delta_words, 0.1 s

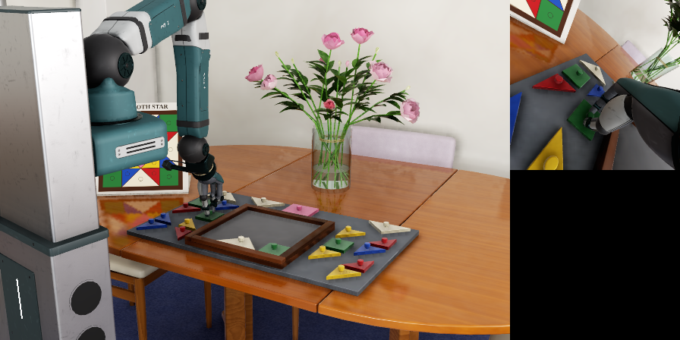R -130 602 1631, -5 100 2, 46 0 89, 4, tips 15 33 124, 15 60 126, 7 43 74. Base. Camera 1338, 0 29 96, 100 1 0

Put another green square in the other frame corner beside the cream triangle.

R up 2 tipaway 0 close 3t500505498i501494498m500500497 B500500500
